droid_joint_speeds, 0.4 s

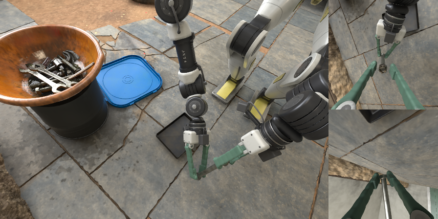R joints 75 11 -113 54 34 -12 38, 575 15 114, 62 57 -54, -78 54 -33, 23. L joints 41 -3 -34 103 29 -79 62, 536 47 260, 26 -19 -95, -82 48 -32, 41. Torso joints 21. Camera 792 -37 747, -47 -29 -83, -62 78 8

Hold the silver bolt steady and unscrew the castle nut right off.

[0.00, 0.00, 0.00, 0.00, 0.00, 0.00, 0.00, 1.00, 0.04, 0.16, 0.00, 0.03, -0.71, -0.02, -0.74, 0.67, 0.000]
